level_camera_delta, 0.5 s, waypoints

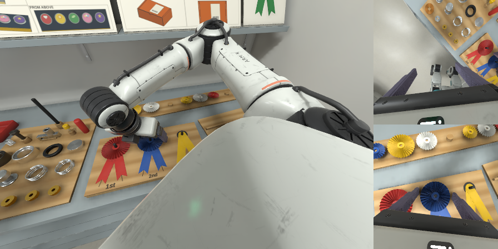R -141 379 297, 4 90 43, 99 0 -10, 109. L -367 168 -43, 0 100 0, 35 0 94, 128. Base. Head -52 46. Camera 416, 0 72 70, 100 0 0

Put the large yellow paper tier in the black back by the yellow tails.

R492471512499501500500 L500500500 B500500500 E500500
